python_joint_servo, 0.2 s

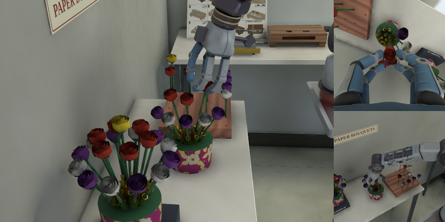R joints -45 19 99 -21 52 -56, 748 358 217, 33 -7 -94, -37 91 -20, 24, tips 18 -19 147, 18 21 147, -18 20 146, -18 -20 146. Torso joints 370. Camera 705 1178 575, 14 -87 -47, -99 -13 -5
arm.servo_j([-0.794, 0.338, 1.736, -0.368, 0.913, -0.983])
arm.gripper.move(0.024)
arm.move_thumb(0.018, -0.019, 0.147)
arm.move_index(0.018, 0.021, 0.147)
arm.move_middle(-0.018, 0.020, 0.146)
arm.move_ring(-0.018, -0.020, 0.146)
torso.move(0.370)

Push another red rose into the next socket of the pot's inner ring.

arm.servo_j([-0.793, 0.341, 1.738, -0.369, 0.908, -0.982])
arm.gripper.move(0.021)
arm.move_thumb(0.018, -0.017, 0.146)
arm.move_index(0.018, 0.019, 0.146)
arm.move_middle(-0.018, 0.020, 0.147)
